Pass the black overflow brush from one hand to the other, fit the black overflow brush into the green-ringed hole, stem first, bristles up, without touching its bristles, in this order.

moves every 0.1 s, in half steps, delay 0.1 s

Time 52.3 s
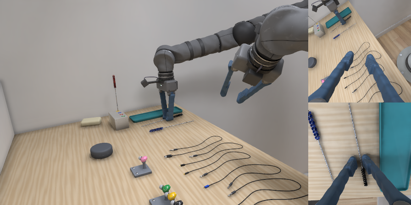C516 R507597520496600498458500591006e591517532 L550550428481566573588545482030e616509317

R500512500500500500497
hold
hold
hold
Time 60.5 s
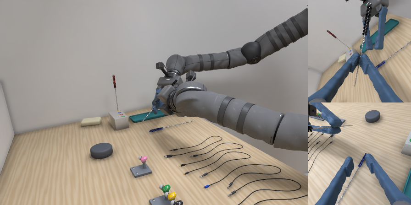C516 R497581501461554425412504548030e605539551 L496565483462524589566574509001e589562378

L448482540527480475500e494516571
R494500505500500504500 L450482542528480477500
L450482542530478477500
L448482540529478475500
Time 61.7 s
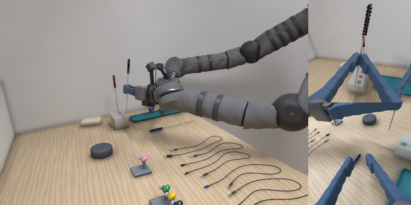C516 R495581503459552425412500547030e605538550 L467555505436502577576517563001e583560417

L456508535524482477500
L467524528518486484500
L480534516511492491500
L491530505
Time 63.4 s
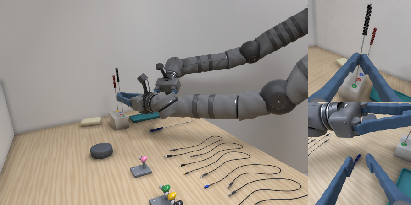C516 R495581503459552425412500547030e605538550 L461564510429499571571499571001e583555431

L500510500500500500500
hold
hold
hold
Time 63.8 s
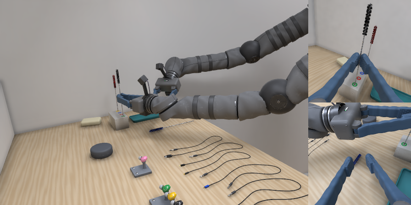C516 R495581503459552425412500547030e605538550 L461565510429499571571499571001e583555431

L500506500
L500514500
L500524500
L500530500
L500534500
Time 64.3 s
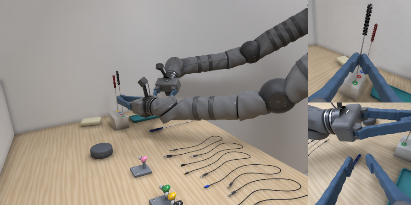C516 R495581503459552425412500547030e605538550 L461568510430499571571499570001e583554432

L500532500
L500526502
L500516502
hold
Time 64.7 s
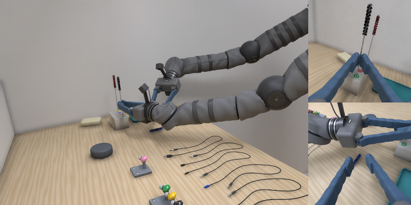C516 R495581503459552425412500547030e605538550 L461574510430499571571499570001e582553434

hold
L500502500
hold
hold
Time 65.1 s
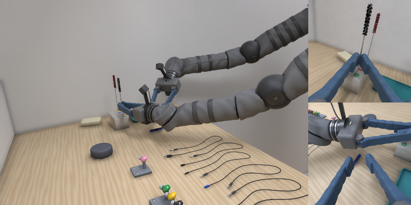C516 R495581503459552425412500547030e605538550 L461574511429499571571500571001e581552434

L500502500500500500510
hold
hold
hold
L502498498
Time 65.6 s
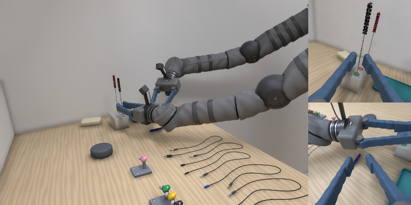C516 R495581503459552425412500547030e605538550 L461574511430499571571500570016e581552434

L512496485
L525496471500500500529
L545494451e560576447
L560490443e569580432
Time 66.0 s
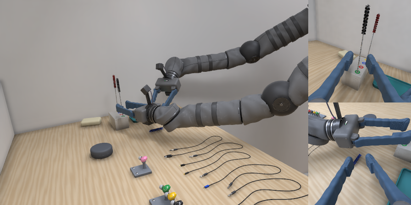C516 R495581503459552425412500547030e605538550 L465574506429500571571500571045e587560429

L560490445
L547490456
L527492475
L513496488
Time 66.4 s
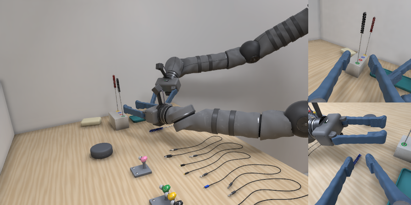C516 R495581503459552425412500547030e605538550 L473572498429500571571500571045e596570418

hold
hold
hold
hold
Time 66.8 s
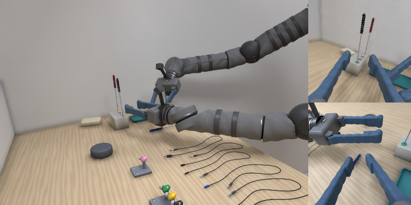C516 R495581503459552425412500547030e605538550 L474572497430499571571500570045e597570418

hold
hold
hold
hold
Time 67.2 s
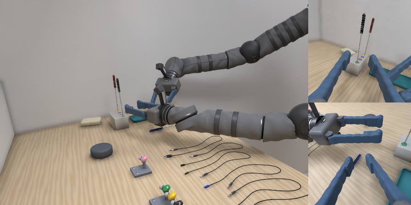C516 R495581503459552425412500547030e605538550 L474572497430499571571500570045e597570418

hold
hold
hold
hold
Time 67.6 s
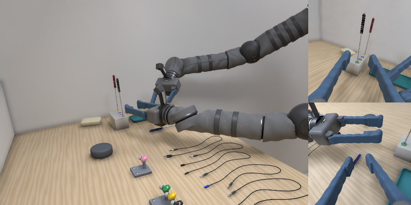C516 R495581503459552425412500547030e605538550 L474572497430499571571500570045e597570418

done
